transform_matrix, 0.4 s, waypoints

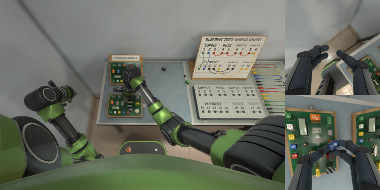R 470 122 46, 26 30 -92, 96 3 28, 12, tips 0 -15 144, 12 22 147, -12 5 142. L 362 401 202, 13 40 -91, 74 -65 -17, 19, tips 0 19 145, 12 -18 147, -12 -18 147. Base. Head 0 65. Camera 93 1 851, 42 0 -91, 0 -100 0
right matrix: -0.112 0.958 0.262 0.470 0.953 0.029 0.302 0.122 0.281 0.284 -0.917 0.046; gripper: 0.012; thumb: 0.000 -0.015 0.144; index: 0.012 0.022 0.147; middle: -0.012 0.005 0.142
left matrix: 0.662 0.737 0.135 0.362 0.646 -0.653 0.395 0.401 0.379 -0.175 -0.909 0.202; gripper: 0.019; thumb: 0.000 0.019 0.145; index: 0.012 -0.018 0.147; middle: -0.012 -0.018 0.147
base: 0.000 0.000 0.000
head: -0.002 1.135

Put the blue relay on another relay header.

right matrix: 0.294 0.952 0.083 0.432 0.930 -0.305 0.206 0.168 0.221 0.017 -0.975 0.020; gripper: 0.000; thumb: 0.000 -0.003 0.139; index: 0.012 -0.002 0.138; middle: -0.012 0.004 0.142
left matrix: 0.662 0.737 0.135 0.362 0.646 -0.653 0.395 0.402 0.379 -0.174 -0.909 0.202; index: 0.012 -0.017 0.147
